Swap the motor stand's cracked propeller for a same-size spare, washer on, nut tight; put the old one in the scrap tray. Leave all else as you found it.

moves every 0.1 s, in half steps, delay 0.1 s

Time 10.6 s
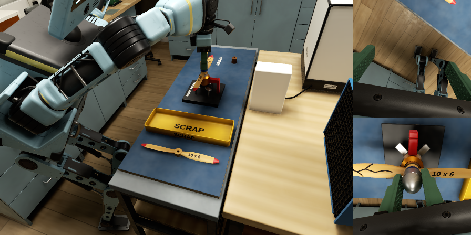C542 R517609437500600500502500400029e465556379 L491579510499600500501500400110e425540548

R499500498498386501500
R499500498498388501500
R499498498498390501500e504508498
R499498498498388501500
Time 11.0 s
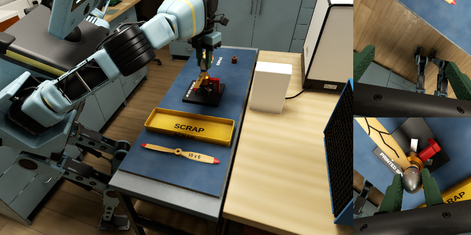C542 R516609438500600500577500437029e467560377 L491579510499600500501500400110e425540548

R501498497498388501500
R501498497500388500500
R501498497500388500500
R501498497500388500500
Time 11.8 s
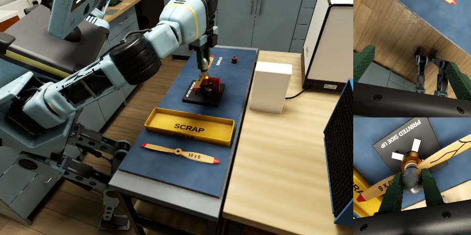C542 R516609438500600500553500585029e470565376 L491579510499600500501500400110e425540548

R504498498499386498500
R504498498497388499500
R504498500499390498500
R504498500500396500500e501502502
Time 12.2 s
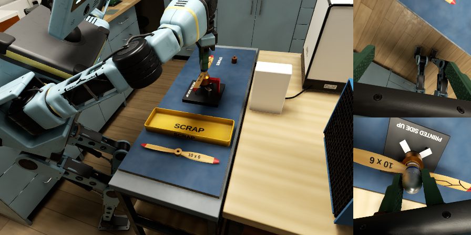C542 R516609437500600500471500596029e471568376 L491579510499600500501500400110e425540548

R503498501499436498500
R503498501499476498500
hold
hold
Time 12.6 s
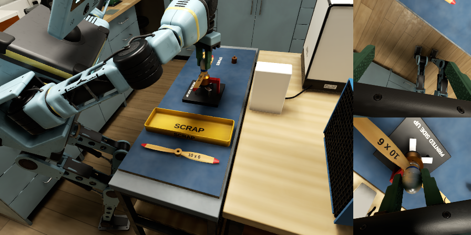C542 R516609437500600500436500576029e471568376 L491579510499600500501500400110e425540548

R500500500500500500500
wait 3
R503500501499546498510e495488503
R503498501499592498508
R500498500502610499500
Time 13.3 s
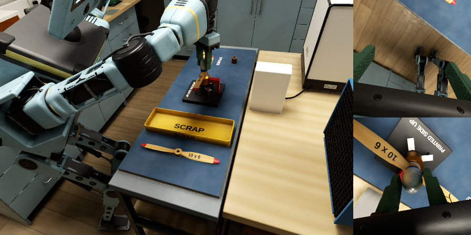C542 R516609437500600499464501593037e470567376 L491579510499600500501500400110e425540548

R500500500502614499500
R500500500500616500500e493484504
R500500500500616500500
R500500500502616499500
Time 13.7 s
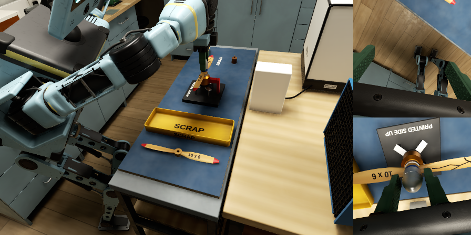C542 R516609437500600499538500592037e470565376 L491579510499600500501500400110e425540548

R500500500502616499500
R500498500502616499500
R498500501502616499500e493482504
R500502500500616500500
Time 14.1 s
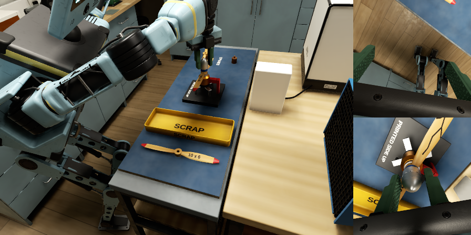C542 R516609437500600500598500518037e468561377 L491579510499600500501500400110e425540548

R500500500500616500500
R500500500502616499500
R500498500502616499500e489480506
R500498500500616500500
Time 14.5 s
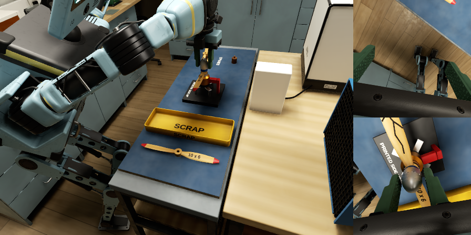C542 R516609437500600500583500444037e467559377 L491579510499600500501500400110e425540548

R498500501500616500500
R500500500502618499500
R500500500502616499500
R499500498500616500500e488480511
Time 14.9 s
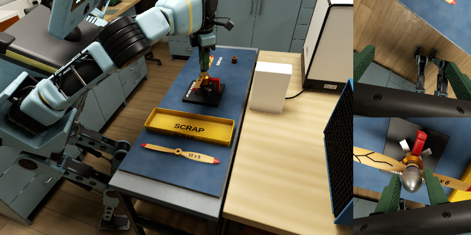C542 R516609437501600500510500400037e465555379 L491579510499600500501500400110e425540548

R500500500500616500500
R500498500500616500500
R500502500500616500500
R500500500500616500500e485484515
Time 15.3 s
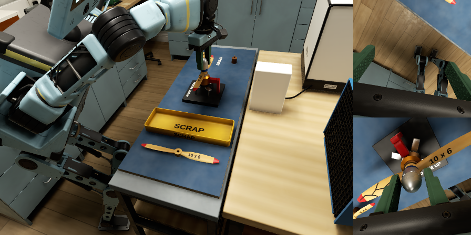C542 R516609437500600500429500429037e462551381 L491579510499600500501500400110e425540548

R500500500502616499500
R500498500502616499500
R500500500500610500463
R500500500500536500500e506506495
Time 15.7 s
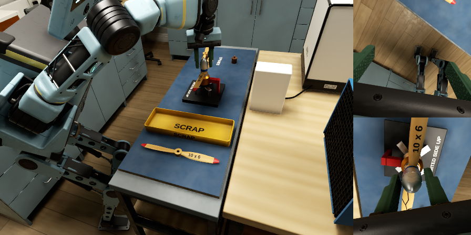C542 R516609437500600500400500508035e459548384 L491579510499600500501500400110e425540548

R498502501500444500500e534538465
R498500501500392500500e540550459
R500500500500380500500
R498500501500380500500
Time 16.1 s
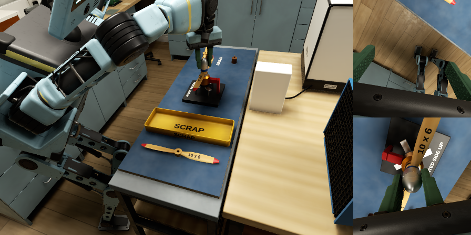C542 R516609437501600500405500468029e464554380 L491579510499600500501500400110e425540548

R498500501498380501500
R498500501498382501500
R497500499498380501500
R497500499498380501500
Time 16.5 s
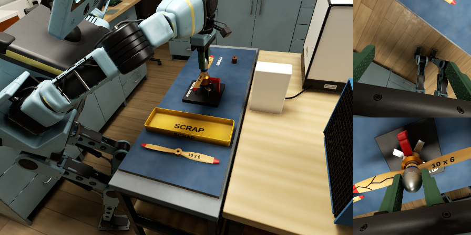C542 R516609437501600500466500406029e467558378 L491579510499600500501500400110e425540548

R497500499498380501500
R497500499498382501500e504508500
R497500499498382501500
R497500499498386501500
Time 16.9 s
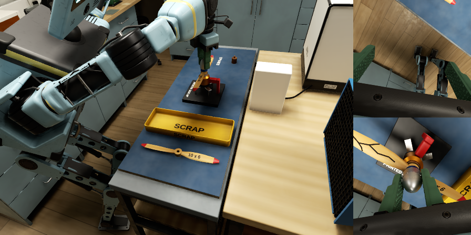C542 R516609438501600501552500415029e468561376 L491579510499600500501500400110e425540548

R499500498498390501500e503506501
R499500498497392499500
R499500498497388499500
R499500498498384501500
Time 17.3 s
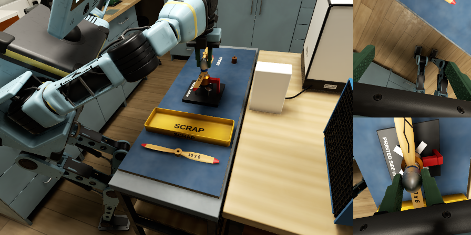C542 R516609438500600500598500483029e469563376 L491579510499600500501500400110e425540548

R499500498498382501500
R499500498500382500500
R499500498500382500500
R499500498497380499500e501502502
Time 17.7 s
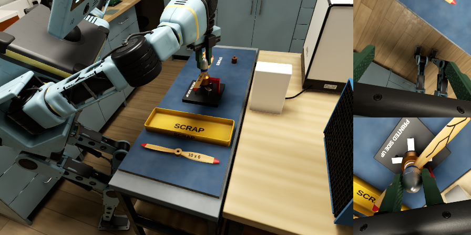C542 R516609438500600501576500565029e470567376 L491579510499600500501500400110e425540548

R501498497497382499500
R501498497498380501500
R502498499498382501500
R500498500498382501500
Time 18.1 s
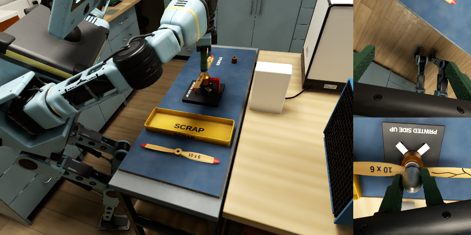C542 R516609437500600500495500600029e471568376 L491579510499600500501500400110e425540548

R500498500497382499500
R500498500499408498500
R500500500500454500500
hold
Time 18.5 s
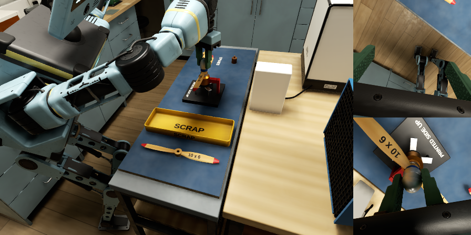C542 R516609437500600500430500571029e472570376 L491579510499600500501500400110e425540548

hold
hold
R500500500500550500510
R500500500500600500508e496486500
